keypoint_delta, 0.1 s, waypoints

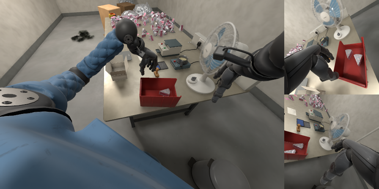R 265 254 223, 0 100 0, 53 0 85, 96, tips 17 -13 122, 29 106 124, 6 107 125, -18 107 121. L 28 331 405, -6 100 -2, -78 -6 -62, 46, tips 17 -16 124, 26 -78 125, 6 -78 125, -15 -78 121. Camera 559, 0 80 60, 100 0 0

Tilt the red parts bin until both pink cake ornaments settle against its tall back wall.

R499500500500500501500499501 L553508490498498511494500490t500501500i500500500m500501500r500500500
